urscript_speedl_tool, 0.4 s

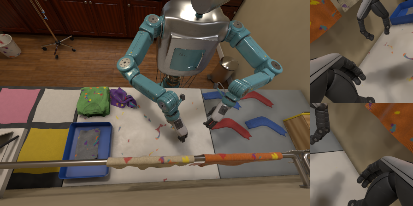R 179 685 186, 9 99 5, 49 0 -87, 40, tips 15 20 124, 21 74 125, 4 74 125. L 347 685 258, -11 99 5, 41 0 91, 40, tips 15 -19 124, 21 -74 125, 4 -74 125. Base. Camera 905, 8 89 45, 100 -9 0

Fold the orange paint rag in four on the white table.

speedl(in_tool([0.003, -0.003, -0.074, -0.12, 0.35, 0.57]), a=5) # right
rq_move(149) # right
set_thumb([0.000, 0.000, 0.000]) # right
set_index([0.000, 0.000, 0.000]) # right
set_middle([0.000, 0.000, 0.000]) # right
speedl(in_tool([-0.082, 0.000, -0.081, 0.12, 0.34, -0.59]), a=5) # left
rq_move(149) # left
set_thumb([0.000, 0.000, 0.000]) # left
set_index([0.000, 0.000, 0.000]) # left
set_middle([0.000, 0.000, 0.000]) # left
set_base([0.000, 0.000, 0.000])
